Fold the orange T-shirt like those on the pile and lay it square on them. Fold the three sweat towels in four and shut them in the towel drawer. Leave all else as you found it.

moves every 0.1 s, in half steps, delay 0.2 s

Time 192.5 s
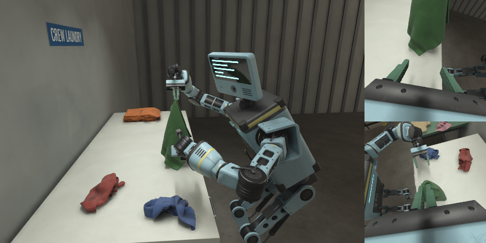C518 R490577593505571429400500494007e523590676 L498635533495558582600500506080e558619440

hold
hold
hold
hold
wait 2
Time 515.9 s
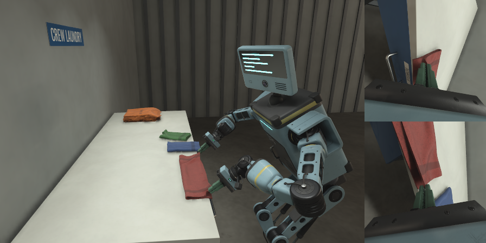C518 R522666613425564485436423496003e591631693 L529666501423564506437423513003e603626428

L500500500
hold
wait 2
R498496499 L497496501499500497500
R496494499501500496500 L494494500499500496500
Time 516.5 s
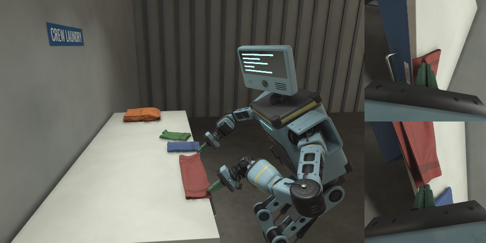C518 R522666613425564485436423496003e591631694 L529666501423564506437423513003e604626428

R494492500500500494500 L490492499500500494500
R492488499500500494500 L487490500500500494500
R492488499501500492500 L485488499501500492500
R492490499501500492500 L485488499501500492500
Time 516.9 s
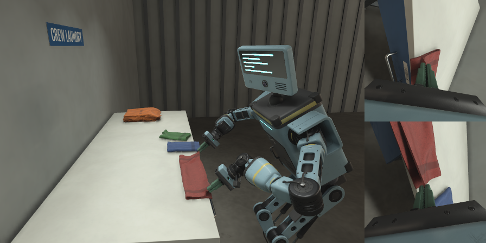C518 R521664613427567485433426496003e589630693 L527664501426567506434426513003e601625429

R490490499501500492500e485486495 L485490499501500492500
R490490499501500492500 L485492499501500492500
R490492499501500492500 L484492499500500494500
R490492499501500492500 L484492499500500494500
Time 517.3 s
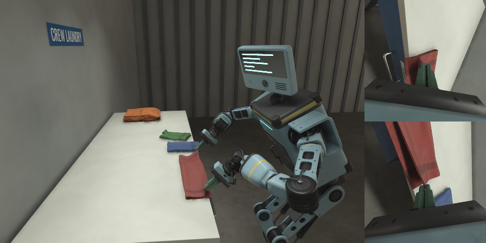C518 R519662613432571485428430496003e586628692 L524662501431572506429431513003e598623430

R490492499502500494500 L484492499500500494500
R488492498502500494500 L483492501503500492500
R487494500501500492500 L483494501501500490500
R490496499501500492500 L485496499501500492500e485486506
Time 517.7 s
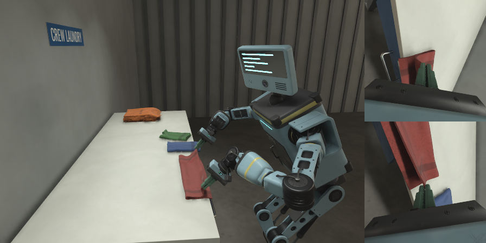C518 R517660612435575486425434495003e583627690 L520660501434575507426434512003e596622431

R496504499500500500500 L494502498500500500500
R503510499499500508500 L504510499499500508500
R506514500499500510500 L510514501499500510500
R506516500499500508500 L510516501499500508500
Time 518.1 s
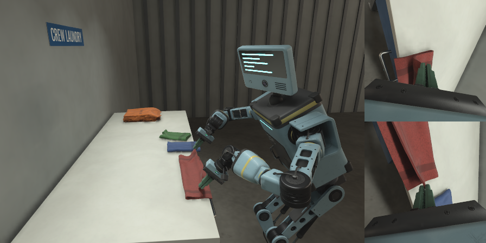C518 R516661612436575486424435495003e582627690 L519661501435576507425435512003e595621432

R506516502499500508500 L509516499499500508500
R506516500499500508500 L509516499499500508500
R506516500499500508500 L508516501499500508500
R506514500499500510500 L508516501499500510500
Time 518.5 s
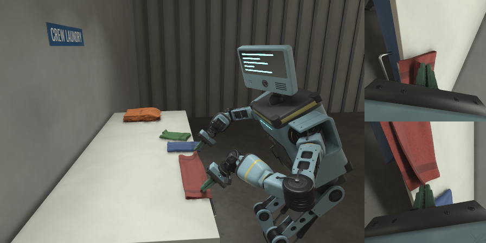C518 R517665612431571486429430495003e585629691 L521664501430571506430430513003e598623431

R506516500499500510500 L508516501501500511500
R506514500499500510500 L508514501501500511500
R506510500499500508500 L506512500499500508500
R504508499 L504508501
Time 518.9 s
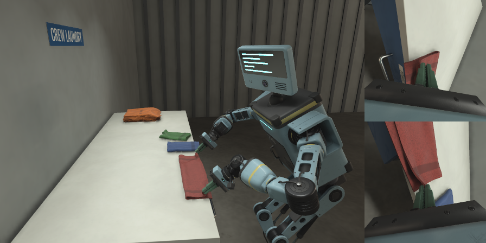C518 R518668612426565485434425496003e588632692 L523668501425566506435425513003e600627430

R502504501499500502500 L504504501499500502500
L502502501
hold
hold
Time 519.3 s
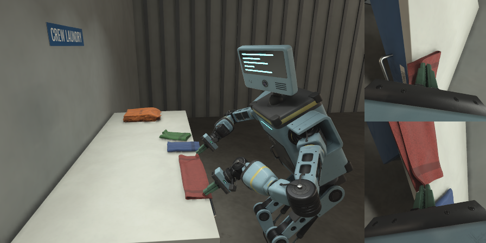C518 R519669613424564485436423496003e589633692 L524669501423564506437423513003e601628430

hold
hold
R499502502
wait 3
R502498501 L510500501
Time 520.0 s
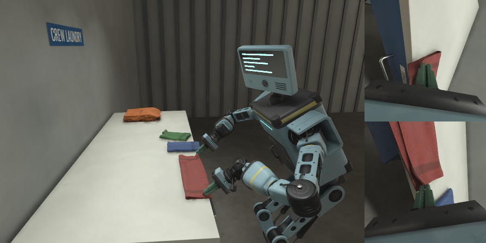C518 R519669613424564485436423496003e589633692 L524669501423564506437423513003e601628430

R504498499 L519498500
R506498500 L521498501
R506498500500500500507 L516498501500500500510
R504498501 L508498501500500500508
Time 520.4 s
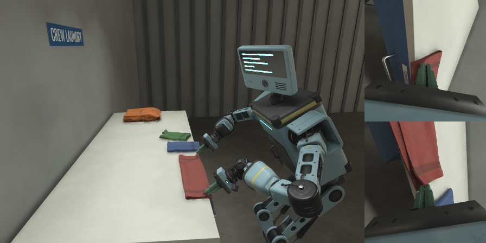C518 R520669613424564485436423496003e590632692 L527669501423564506437423513003e603628429

R502498501500500500509 L503498499500500500511
R500498500 L500498500
R500496500 L500498500
hold
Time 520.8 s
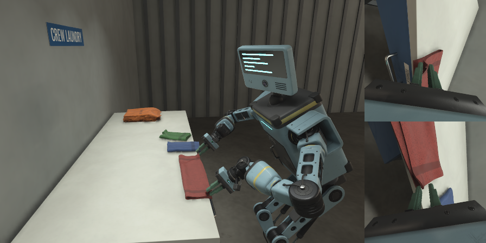C518 R520668613424564485436423496019e590632693 L528668502423564506437423513018e603628429

R503500503 L503498497
R510500508501500498500 L513498494501500498500
R519498513501500496500 L523498489501500496500
R524496523501500492500 L530496481501500492500e523476482
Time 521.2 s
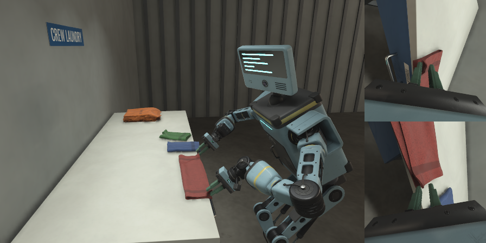C518 R521668614425564485436424496019e591632693 L529668501424564506437424513018e604627428

R526494530500500487504 L534494474500500487504e526466479
R524486536501500484500 L532486467499500483500
R519476536503500478507 L525476464501500479509
R510460527503500473500 L511460468503500473500
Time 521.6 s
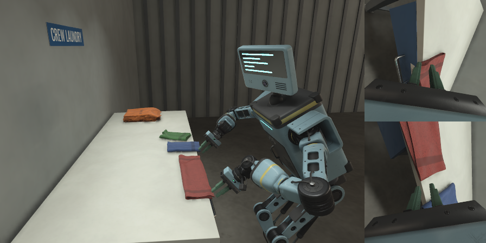C518 R527666620431571486429430496023e595625698 L536666495430571506430430513022e610620424

R499446515502500469506 L497446478502500469506
R487438502503500467500 L482436490501500466500
R481440494503500472500 L475438500502500469500
R487462494502500482500 L482462502502500482500
